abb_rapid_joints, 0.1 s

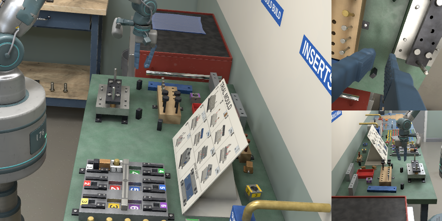R joints -44 32 101 1 47 -58, 425 384 170, -1 0 -100, -98 -20 1, 21. Torso joints 276. Base. Camera 741 -1397 967, -9 87 -48, 98 16 11
MoveAbsJ [-44.0,31.7,101.2,0.5,47.1,-58.0], vmax, fine, tool0;
g_MoveTo 20.5;
Set_torso [275.8];
Set_base [0.0,0.0,0.0];

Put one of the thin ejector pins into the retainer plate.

MoveAbsJ [-42.0,38.1,91.8,0.2,49.7,-59.8], vmax, fine, tool0;
Set_base [0.1,0.1,0.0];
